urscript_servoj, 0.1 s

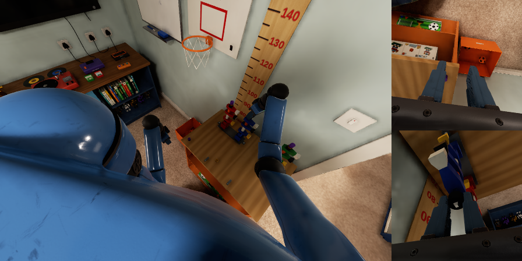R joints -15 41 76 9 -106 -36, 659 -25 994, 14 20 -97, -82 58 0, 23. L joints 36 -9 126 9 -111 -55, 343 369 873, 16 -6 -98, 37 93 0, 34. Torso joints 682. Base. Camera 91 33 1593, 47 25 -85, 47 -88 0
servoj([-0.2613, 0.7229, 1.3252, 0.1626, -1.8513, -0.6337]) # right
rq_move(192) # right
servoj([0.6354, -0.1497, 2.1922, 0.1596, -1.9448, -0.9526]) # left
rq_move(162) # left
set_torso([0.682])
set_base([0.000, 0.000, 0.0000])

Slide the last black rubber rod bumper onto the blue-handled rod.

servoj([-0.2618, 0.7082, 1.3055, 0.1609, -1.8168, -0.6390]) # right
rq_move(146) # right
set_base([0.000, 0.000, -0.0002])
